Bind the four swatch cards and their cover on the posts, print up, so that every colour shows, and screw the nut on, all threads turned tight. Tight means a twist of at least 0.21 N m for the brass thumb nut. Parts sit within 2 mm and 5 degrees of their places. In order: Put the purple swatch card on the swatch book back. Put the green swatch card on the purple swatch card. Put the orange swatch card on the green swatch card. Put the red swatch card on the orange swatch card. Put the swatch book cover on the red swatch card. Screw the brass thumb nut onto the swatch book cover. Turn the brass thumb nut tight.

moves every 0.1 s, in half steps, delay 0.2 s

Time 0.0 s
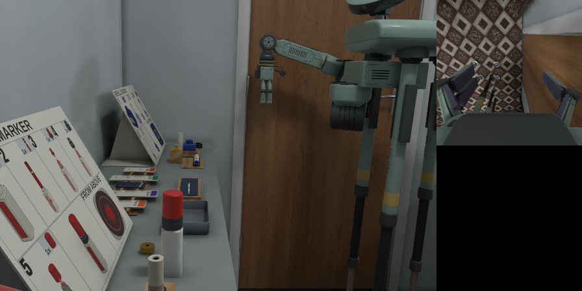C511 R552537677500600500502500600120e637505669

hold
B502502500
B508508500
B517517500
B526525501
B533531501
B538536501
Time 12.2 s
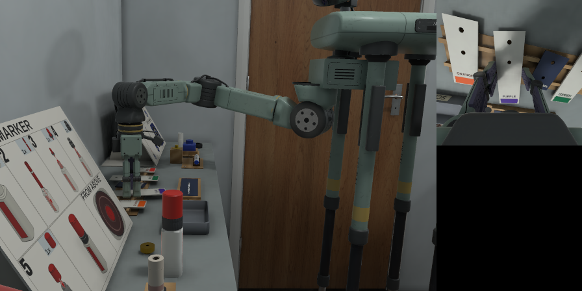C511 R447582510500600500475500597050e492522588

hold
hold
hold
R499492503
R502476503500498500500
R513450505500486500500
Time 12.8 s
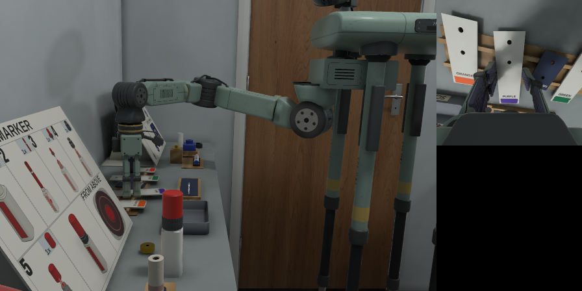C511 R447582510500600500475500597049e493522588

R528438512500470500500
R548452521500450500500e521480534
R564480529502434499500e525490544
R572496531502424499500e527504550
R575500531502422499500e527514550
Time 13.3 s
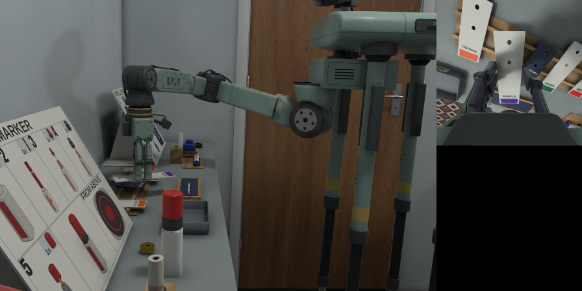C511 R454571513499600500451500587049e495518592

R574500530501424497500e527514547
R575502531501424497500
R569500530501426497500
R562502528502432499500
R555504523502444499500e521516531
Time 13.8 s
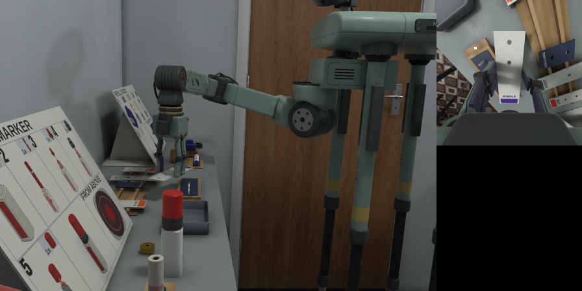C511 R473571522499600500407499536049e503521605

R543508517499456498500e519512524
R527512511499470498500
R513514505500484500500
R507510503
R503504501
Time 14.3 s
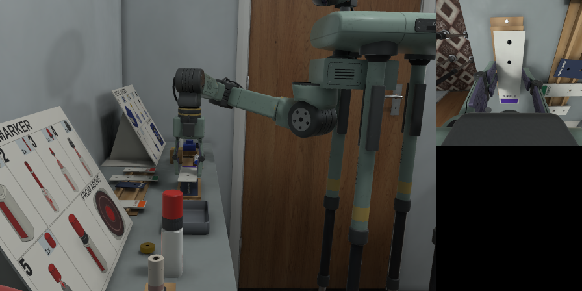C511 R484573526500600500400500496049e508525612

hold
hold
R500502500
R500504500
R500506500
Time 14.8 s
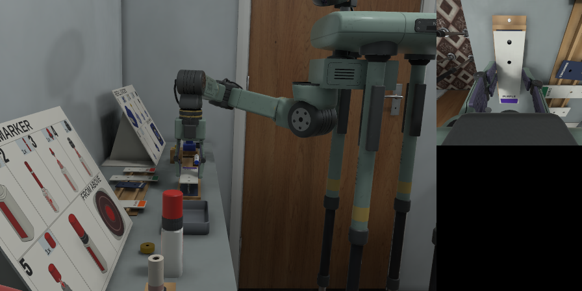C511 R484573526499600500400499495049e508526613

R499508498
R499512498
R500516500
R500520500
R500520500
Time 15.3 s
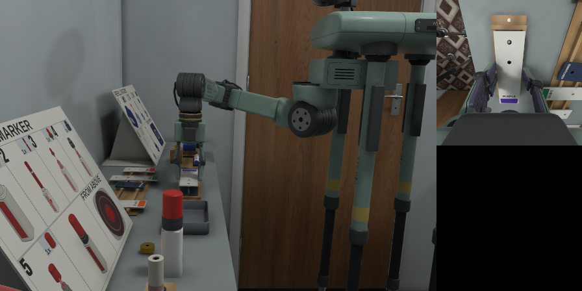C511 R484576526500600500400500495049e508527613

R500520500
R500516500
R500512500
hold
R500504500
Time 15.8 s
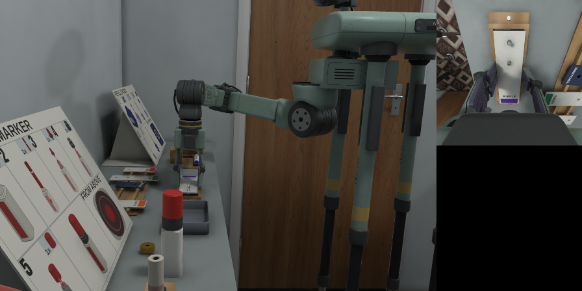C511 R484581526499600500400499495049e508530613

R500504500500500500513
hold
hold
hold
hold
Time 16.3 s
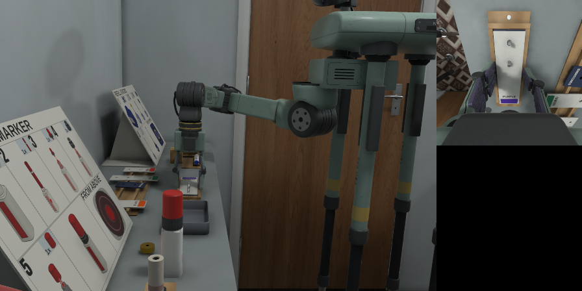C511 R484582526500600500400500495058e508531613

hold
R500486500
R498472501500502500500
R491452504501512497500e502470499
R478444510501524497500e503462498
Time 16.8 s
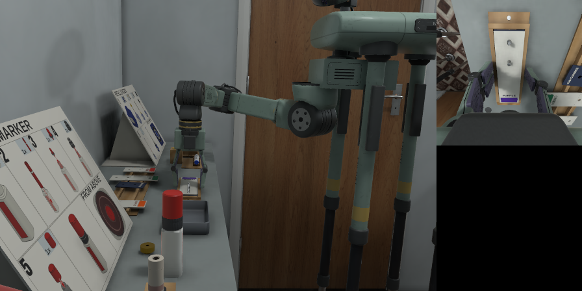C511 R484580526499600500400499495063e508530613

R456460520500546500500e508470504
R439486527500564500500e508480504
R430500533500574500500
R426500534501578502500
R427500535501576502500
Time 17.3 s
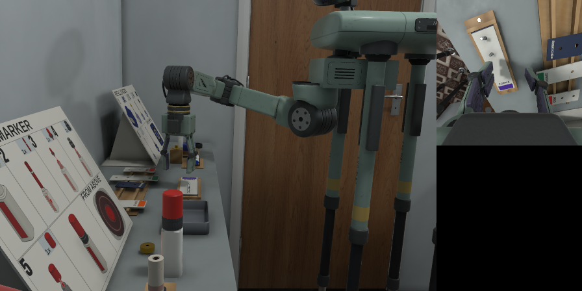C511 R474571531501600500405501531063e509523613

R428500532500576500500e498484494
R429500531500574500500
R428500532501576502500
R434502531501572502500
R437506528501566502500e492492488
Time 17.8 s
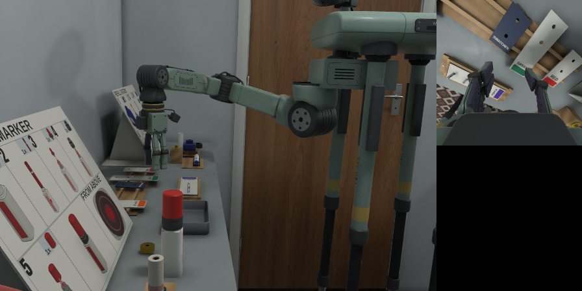C511 R455571539501600500447501585063e509520612

R448516523501554502500
R462526516501540502500
R480528509501522502500
R492524503
hold
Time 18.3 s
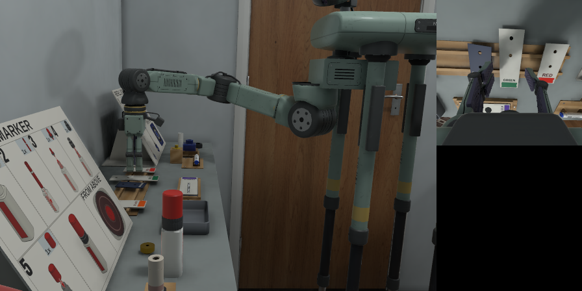C511 R442575545501600500493500600063e506520609

R500504500498500501500
hold
hold
R502500499
hold
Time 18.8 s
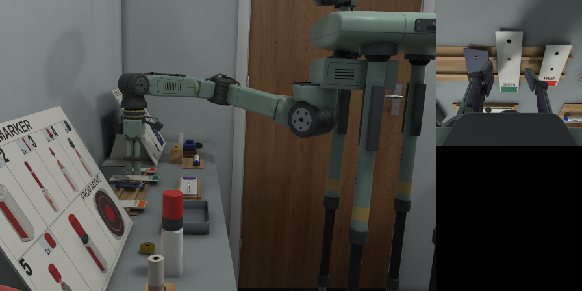C511 R442577546500600500494500600063e506522609

R500502500500500500495
R500510500
R500520500
R501524502
R501522502
R500514500
R499508498500500500487
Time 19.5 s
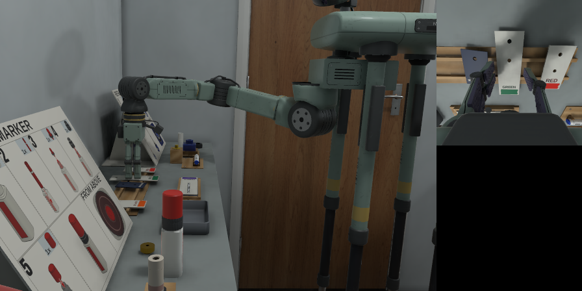C511 R442580546500600500494500600058e506524609

hold
hold
R499502503
R499502503502500499491
hold
